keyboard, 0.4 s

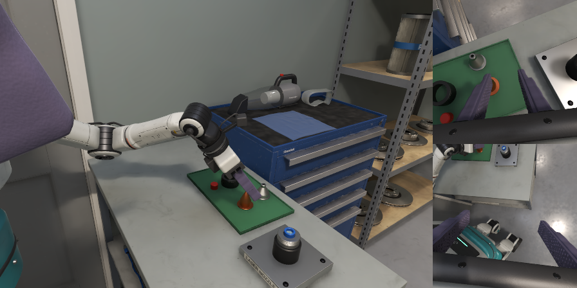R -82 -1 115, 12 90 41, 50 30 -81, 128. L 108 440 647, 56 81 17, 30 -1 -95, 49. Base. Camera 533, 2 43 90, 100 -4 0

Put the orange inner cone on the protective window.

L> a12 f8 w34 q3
